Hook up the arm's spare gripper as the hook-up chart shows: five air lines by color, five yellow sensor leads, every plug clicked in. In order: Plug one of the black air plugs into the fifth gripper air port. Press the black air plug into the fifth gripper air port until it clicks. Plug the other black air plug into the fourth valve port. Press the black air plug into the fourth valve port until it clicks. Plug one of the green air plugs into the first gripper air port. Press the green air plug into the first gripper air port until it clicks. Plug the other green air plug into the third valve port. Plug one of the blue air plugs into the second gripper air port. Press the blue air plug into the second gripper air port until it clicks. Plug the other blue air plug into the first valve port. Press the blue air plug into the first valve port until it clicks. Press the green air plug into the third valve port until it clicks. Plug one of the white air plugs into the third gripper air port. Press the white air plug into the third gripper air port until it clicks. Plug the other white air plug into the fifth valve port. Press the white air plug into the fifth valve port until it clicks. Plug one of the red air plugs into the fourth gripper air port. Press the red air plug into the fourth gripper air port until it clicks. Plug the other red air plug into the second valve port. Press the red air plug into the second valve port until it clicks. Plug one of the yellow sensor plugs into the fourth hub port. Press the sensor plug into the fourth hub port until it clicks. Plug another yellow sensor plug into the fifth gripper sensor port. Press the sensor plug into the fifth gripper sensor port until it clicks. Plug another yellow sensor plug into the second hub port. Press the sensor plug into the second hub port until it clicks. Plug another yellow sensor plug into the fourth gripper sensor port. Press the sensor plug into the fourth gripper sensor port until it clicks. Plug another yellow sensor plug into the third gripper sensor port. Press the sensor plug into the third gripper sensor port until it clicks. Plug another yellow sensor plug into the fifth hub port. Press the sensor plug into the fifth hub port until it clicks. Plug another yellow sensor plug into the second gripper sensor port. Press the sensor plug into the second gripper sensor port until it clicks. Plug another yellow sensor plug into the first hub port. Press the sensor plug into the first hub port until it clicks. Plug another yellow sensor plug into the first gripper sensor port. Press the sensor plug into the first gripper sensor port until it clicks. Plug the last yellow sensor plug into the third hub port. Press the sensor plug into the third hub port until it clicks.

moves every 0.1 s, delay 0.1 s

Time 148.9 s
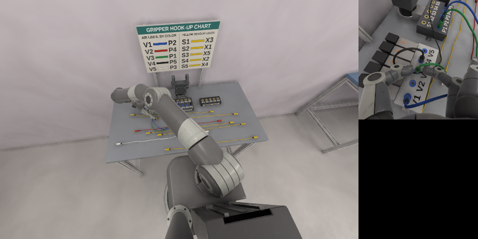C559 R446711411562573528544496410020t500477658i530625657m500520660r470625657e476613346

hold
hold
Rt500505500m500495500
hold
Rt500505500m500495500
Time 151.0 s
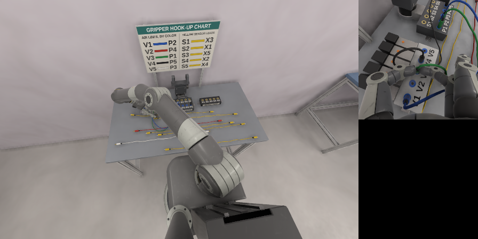C559 R446711411562573528544496410006t500483657i530603673m500513659r470600674e476613346

R500498500
R500497500
R500495500
R500492500
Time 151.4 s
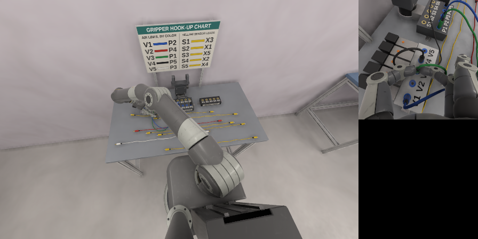C559 R446711411562573528544496410006t500483657i530603674m500513660r470596676e476613346

R500491500
R500493500
R500497500
hold
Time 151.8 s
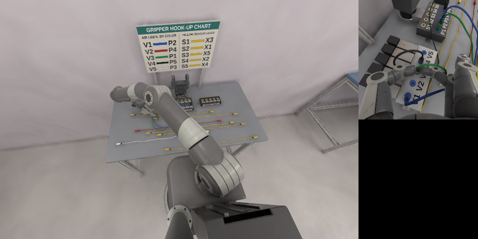C559 R446708412562573528544497410006t500483657i530603674m500513660r470595676e477611346

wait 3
R500501499
hold
R501500500
hold
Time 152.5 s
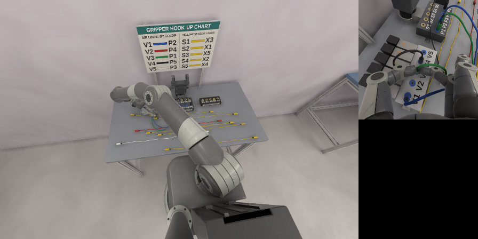C559 R446708411562573528544496410006t500483657i530603674m500513660r470595676e477611346

hold
R499500499
R497500498
R496500498
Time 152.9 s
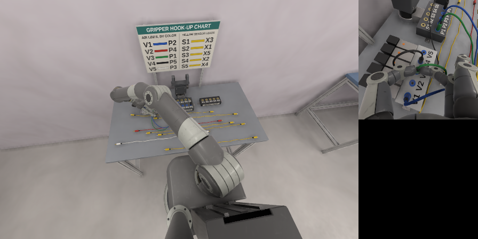C559 R446708411562573528544496410006t500483657i530603674m500513660r470595676e477611346

R495500497
R494500497
R494499498
R497499498
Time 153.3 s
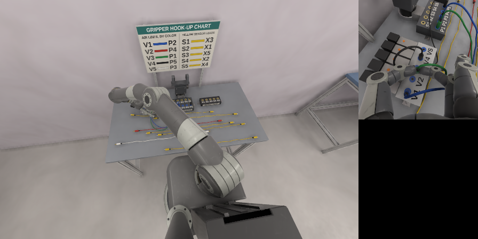C559 R443708410562573528544496410006t500483657i530603674m500513660r470595676e475612345

R499500499
R501499501
R504498502
R506498503
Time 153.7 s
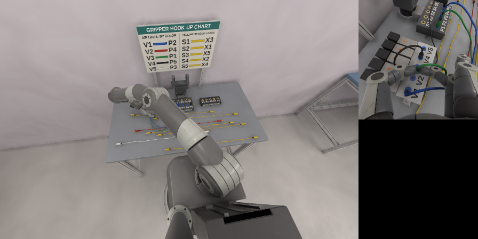C559 R443708410562573528544496410006t500483657i530603674m500513660r470595676e475612345

R507498504
R506498504
R504498503
R502499501
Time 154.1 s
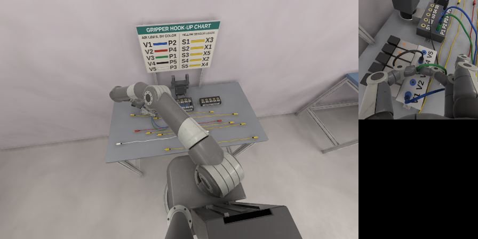C559 R446707411562573528544496410006t500483657i530603674m500513660r470595676e476610346

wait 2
R500501499
R500502499
R499503498
R497503497
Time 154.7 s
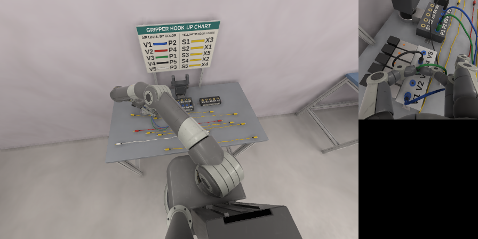C559 R446708411562573528544496410006t500483657i530603674m500513660r470595676e477610346

R495502495
R493500494
R493499494
R493500494
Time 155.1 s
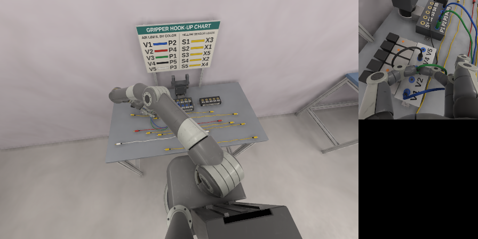C559 R444708409562573528544496410006t500483657i530603674m500513660r470595676e475611345

R493500495
R494500495
hold
R501499501
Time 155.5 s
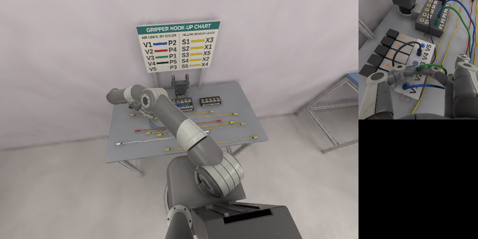C559 R441708407562573528544496410006t500483657i530603674m500513660r470595676e473612343

R504499503
R505500504
R505500504
R504500503
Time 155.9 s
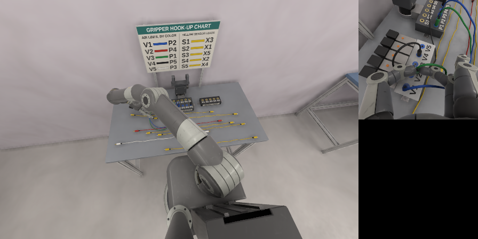C559 R442708408562573528544496410006t500483657i530603674m500513660r470595676e474612344

R503499503
R503499503
R504500503
R504500502
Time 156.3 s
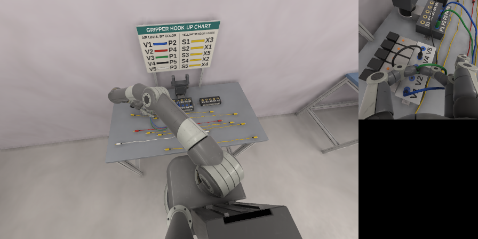C559 R443708409562573528544496410006t500483657i530603674m500513660r470595676e475611345

R503500502
R503500503
R504500503
R504500503
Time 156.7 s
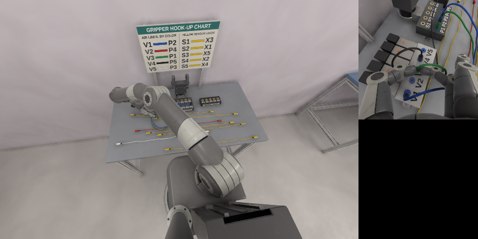C559 R445708410562573528544496410006t500483657i530603674m500513660r470595676e476611346

hold
R501500501
hold
hold
hold
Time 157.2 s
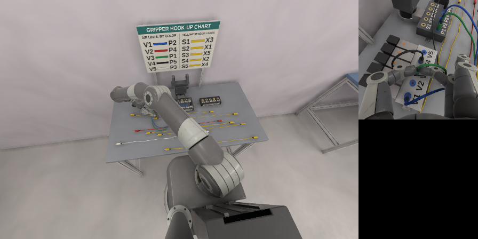C559 R446708411562573528544496410006t500483657i530603674m500513660r470595676e476611346

R501500500
R501501500
R501503500
R500506500
R500507500
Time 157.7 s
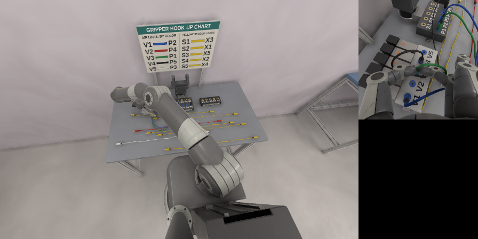C559 R446709412562573528544496410006t500483657i530603674m500513660r470595676e476611346

R500509500
R501510500
R501511499
R501513500
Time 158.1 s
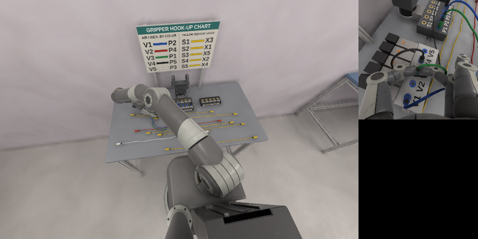C559 R446711412562573528544497410006t500483657i530603674m500513659r470595676e476613346

R501513500
R501507499
R501504499
R501501500
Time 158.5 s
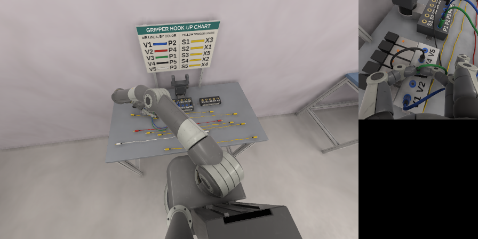C559 R446712412562573528544497410006t500484657i530603674m500513659r470595676e475615346

R501499500e503500502
R501499500e504500502
R501499500
hold
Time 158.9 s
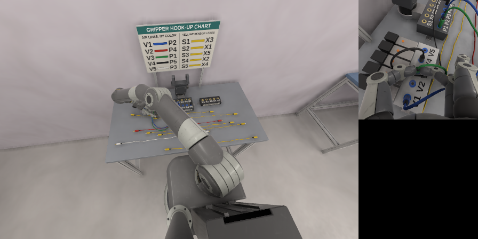C559 R446712411562573528544496410006t500484657i530603674m500513659r470595676e477614346

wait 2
Rt500511493m500481488r500507496
Rt500500499i500513491m500497497r500517491
Rt500492501i500521484m500508500r500522486
Rt500491502m500510501r500520486
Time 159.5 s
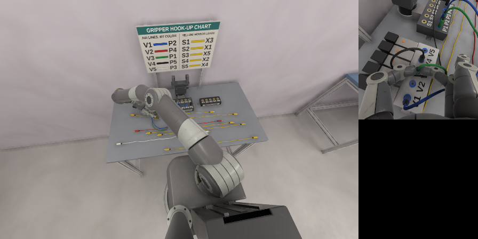C559 R446713411562573528544496410007t500483657i530604673m500513659r470602673e477615346

Rt500492501i500514489m500511501r500513490
Rt500496500m500506501r500509493
Rt500499500i500508493m500502501r500505496
Ri500504496
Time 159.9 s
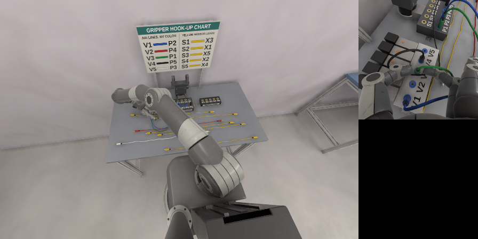C559 R446712412562573528544496410025t500475658i530621660m500523660r470623659e477615346

R499500499m500499500
R497499499
R495496498
R492493496
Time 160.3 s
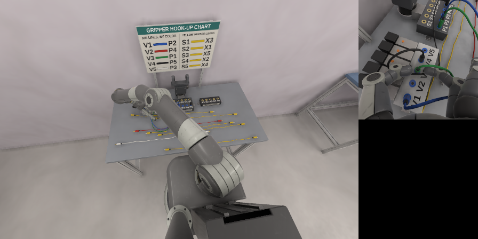C559 R446712411562573528544496410025t500475658i530624657m500523660r470625657e476615346

R488488494
R484484493
R482478492
R483472492
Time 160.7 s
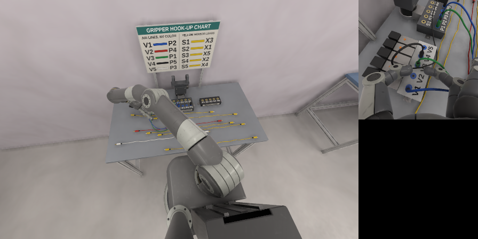C559 R440707409562573528544496410024t500475658i530625656m500523660r470625657e473613344

R487465493
R493463492
R505467491499501500500
R519474490499502499500
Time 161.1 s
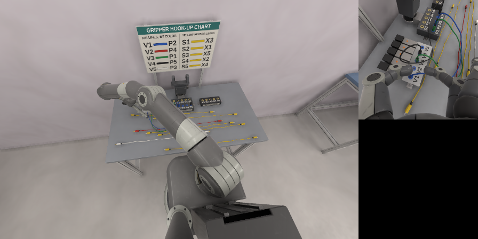C559 R434693405562573528545497411024t500475658i530625656m500523660r470625657e472605341

R532484487499503499500
R542494483499504499500e531465511
R548499481498504499500
R550502481497504499500
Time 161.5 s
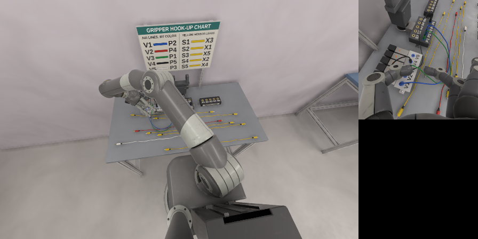C559 R447685399563573526542496409024t500475658i530625656m500523660r470625657e482587345

R550503481498504499500
R551503480498504499500e532476505
R551503480498504499500e533478504
R551503480498504500500e531480502
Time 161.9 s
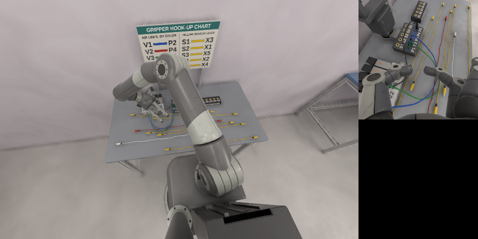C559 R469685391565573522538494408024t500475658i530625656m500523660r470625657e497574348

R551503480497505500500e530481500
R550503481497504499500e529483499
R550503481498504499500e528485499
R551502480498504499500e528485497
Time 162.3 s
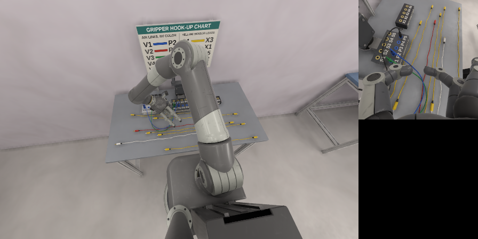C559 R491686382566573516533492406024t500475658i530625656m500523660r470625657e510564347

R551502480498504499500e528485496
R550503480498504499500e527487496
R549503481498504499500e527488495
R549503481499504499500e527489495
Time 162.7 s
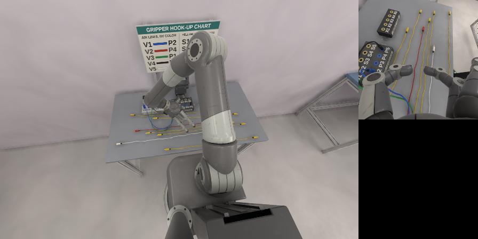C559 R514687373567573511528489404024t500475658i530625656m500523660r470625657e523558346

R546506482499503500500
R541511483498503500500
R535519486
R530526489499502499500e514518513
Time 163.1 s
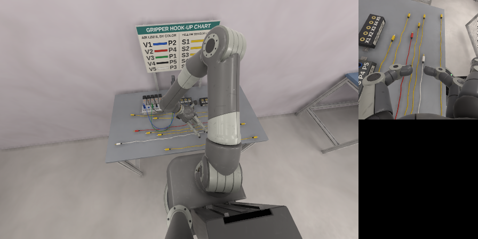C559 R534691365568573507523488403024t500475658i530625656m500523660r470625657e533554344

R525532490
R521535491500501500500
R517532493500501500500
R514527494e507523513
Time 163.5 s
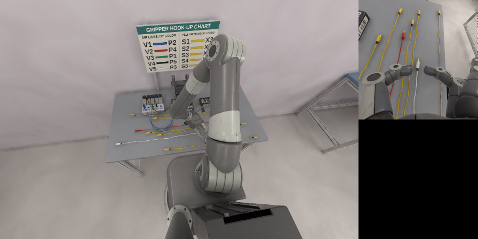C559 R546704360569572505520487403024t500475658i530625656m500523660r470625657e538564351

R511519495
R507512497
R502505499
R500501500
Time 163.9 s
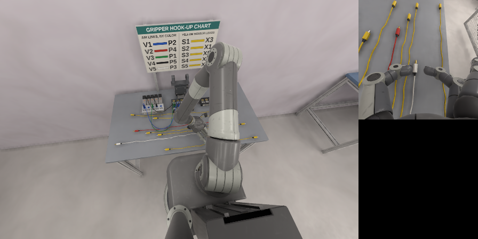C559 R551714358569572504520486403024t500475658i530625656m500523660r470625657e539572355

hold
hold
R500503500499501500500
R500506500499502500500
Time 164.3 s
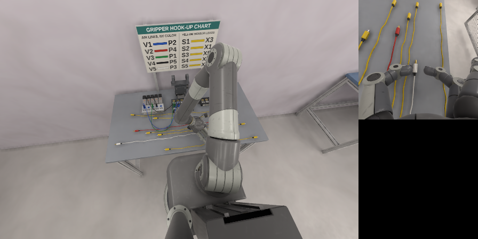C559 R552714358569572504520487403024t500475658i530625656m500523660r470625657e540572355

R500510501500502500500
R500514500500502500500
R500516500e502516507
R500516500500501501500
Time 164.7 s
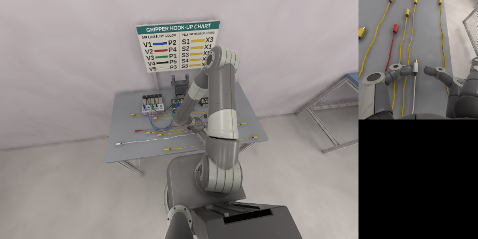C559 R552718358569572501517486402024t500475658i530625656m500523660r470625657e539576357

R500512500500501501500
R500509500500501500500
R499506500
R500504499
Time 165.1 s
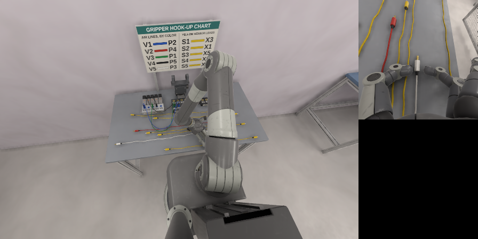C559 R552724359569572500515486402024t500475658i530625656m500523660r470625657e539581360

R500504499
hold
hold
Rt500503501m500495500
hold
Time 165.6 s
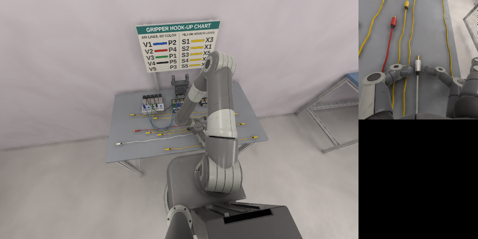C559 R552724359569573501515487402023t500476657i530625656m500523660r470625657e539582360

Rm500495500
Rt500503501m500495500
Rm500495500
Rt500498501m500495500
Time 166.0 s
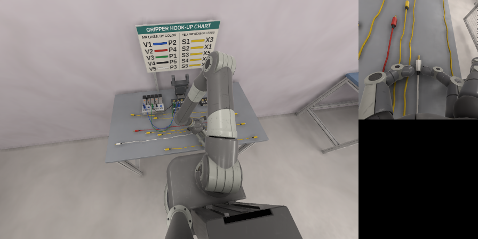C559 R552724359569573501515487402015t500479657i530625656m500517660r470625657e539582360

Rm500495500
Rm500495500
Rm500495500
Rt500502500i500499501m500497498r500499500
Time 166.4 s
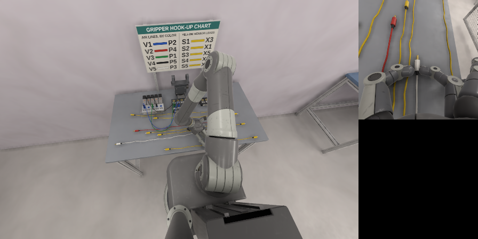C559 R552724359569573501515487402009t500479656i530625656m500511660r470625657e539582360

Rt500508498i500495505m500489493r500495504
Rt500513496i500493506m500483489r500493506
Rt500512495i500493506r500493506
Rt500513495i500492506m500482489r500492506
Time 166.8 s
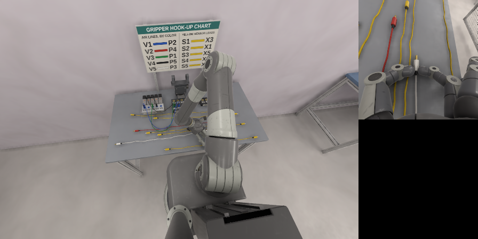C559 R552724359569573501515487402006t500480657i530620661m500509660r470620661e539582360

Rt500514494i500492506m500480488r500492506
Ri500492506m500480487r500492506
Rt500515493i500492505m500478486r500492505
Ri500494504m500477485r500492505
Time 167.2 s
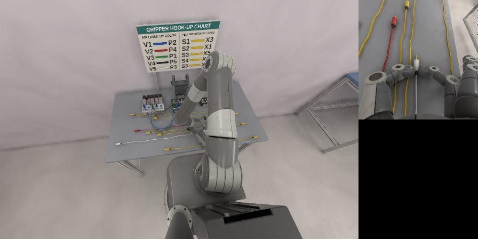C559 R551724359569573500515486402005t500481657i530611668m500509660r470615665e539582360

R501502498t500516492i500495503m500477484r500492505
R501500498t500517491i500495503m500476483r500492505
R501494499m500475482r500492505
R500487501501500502500t500518490i500496502m500474481r500492505
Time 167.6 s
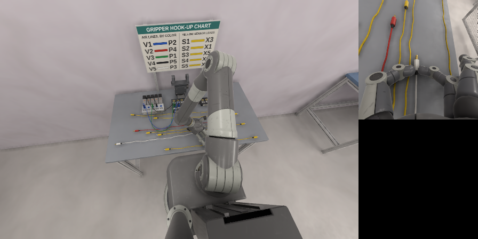C559 R551723358569573500515485402005t500481658i530605672m500509661r470611667e540581359

R497479505501501505500t500518489i500496502m500473480r500492505e515475489
R495471508500502508500t500519489i500496502r500492504e524467482
R493465512500503512500t500519488i500496502m500472479r500492504e531460474
R491462515501503515500i500496502r500494503e536457467
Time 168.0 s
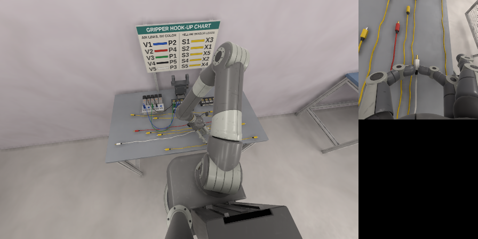C559 R549713361561579499515487402004t500482659i530600674m500510661r470600673e546571354

R489462517501504517500
R488465519500504519500i500497501m500471478r500497501
R487471521500504519500
R486479523500504519500
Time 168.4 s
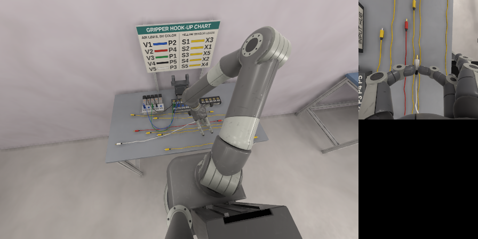C559 R544697369538592497512492401004t500482659i530596676m500510661r470595676e561554339

R484487524501504519500e535502484
R483493526501505519500
R483497527500505520500
R482498527501504520500
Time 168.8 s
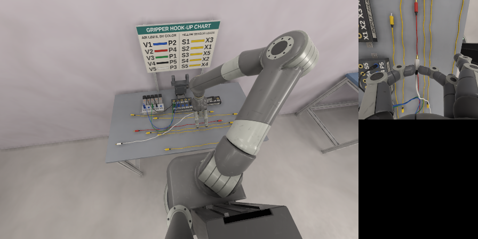C559 R536692380511599496507495400004t500482659i530595676m500510661r470594676e574553332

R482498527501504519500
R482498526501504519500
R482499527502504520500
R482499526502504520500
